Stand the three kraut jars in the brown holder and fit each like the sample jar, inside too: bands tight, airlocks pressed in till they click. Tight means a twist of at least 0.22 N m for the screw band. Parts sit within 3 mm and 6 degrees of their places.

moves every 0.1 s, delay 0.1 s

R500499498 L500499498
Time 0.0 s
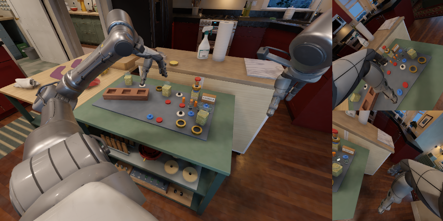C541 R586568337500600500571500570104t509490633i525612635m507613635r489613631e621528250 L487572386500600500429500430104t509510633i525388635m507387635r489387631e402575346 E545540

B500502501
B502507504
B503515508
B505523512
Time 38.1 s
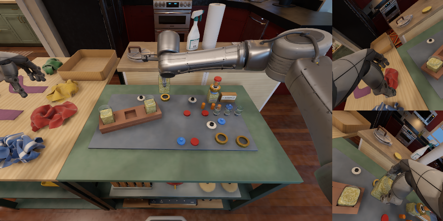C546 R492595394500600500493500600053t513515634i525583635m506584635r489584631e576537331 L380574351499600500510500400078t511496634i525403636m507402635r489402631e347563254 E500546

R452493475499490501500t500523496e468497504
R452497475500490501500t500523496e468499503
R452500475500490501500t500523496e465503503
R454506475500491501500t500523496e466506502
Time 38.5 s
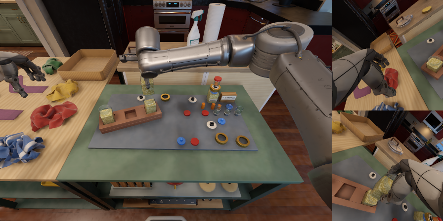C546 R472593384499600499479501598053t513515634i525583635m506584635r489584631e563535333 L380574351499600500510500400078t511496634i525403636m507402635r489402631e348563254 E500546

R460519478500492500500t500523496
R468532482500493500500t500523496m500493499
R478540488500495501500t500523496
R487541492500497501500t500523496
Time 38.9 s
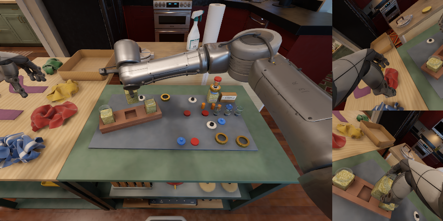C546 R456604376500600498468502595053t513515634i525583635m506584636r489584631e552544333 L381574351500600500510500400078t511496634i525403636m507402635r489402631e348563255 E500546

R493534494t500523496e490524499
R496522496500499501500t500523496e493514499
R499509497t500523496
R501502498t500523496
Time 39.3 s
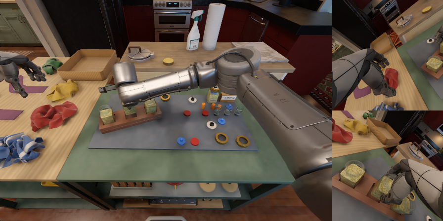C546 R452617374499600498465502594053t513515634i525583635m507584636r489584631e549551333 L381575351499600500510500400078t511496634i525403636m507402635r489402631e348563254 E500546

Rt500523496
Rt500523496
Rt500523496
R501501500t500523496
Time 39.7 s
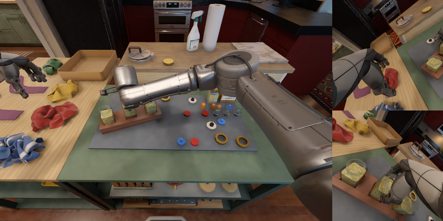C546 R452618374499600498465501594053t513515634i525583635m507584636r489584631e549551333 L381575351500600500510500400078t511496634i525403636m507402635r489402631e348563254 E500546

R501506500t500523496
R501509499t500523496
R502509499t500523496
R502509499t500523496
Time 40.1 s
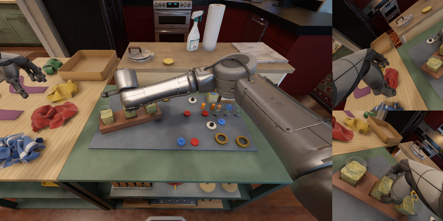C546 R452622374499600498465501594053t513515634i525583635m507584636r489584631e549554333 L381575351500600500510500400078t511496634i525403636m507402635r489402631e348563254 E500546

R501510499t500523496
R501509499t500523496
R501507499501500500500t499523496
R501503499t499523496
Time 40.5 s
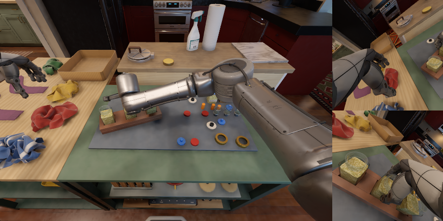C546 R452626374499600498465501594053t513515634i525583635m507584636r489584631e549557333 L381575351500600500510500400078t511496634i525403636m507402635r489402631e348563254 E500546

Rt499523496
Rt499523496
Rt499523496
R501500499t499517498i499490499m500495499r500498500
Rt500506500i500497500m500498500r500499500
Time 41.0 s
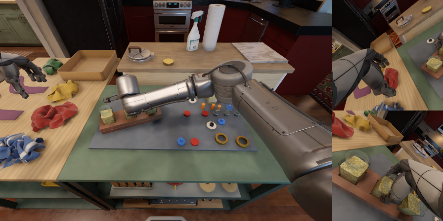C546 R452627374499600499466501594053t513514634i525583635m507584636r489584631e549558333 L381575352500600500510500400078t511496634i525403636m507402635r489402631e348563254 E500546

R502499499t500499500i500501500m500501500r500501500
hold
Ri500501500m500501500r500502500
R501499499t500499500i500501500m500501500
Rt500498500i500503500m500503500r500503500
Rt499494500i500507500m500507500r500507500
Rt499492500i500510500m500510500r500510500
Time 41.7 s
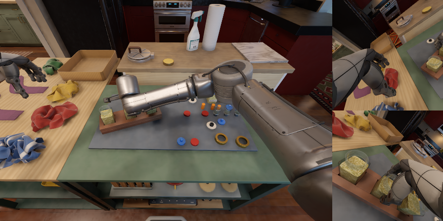C546 R452627374499600499466501594060t512511634i525587635m507587636r489587631e549558333 L381575352500600500510500400078t511496634i525403636m507402635r489402631e348563254 E500546

Ri500509500m500509500r500509500
Rt500497500r500506500
hold
R501498499
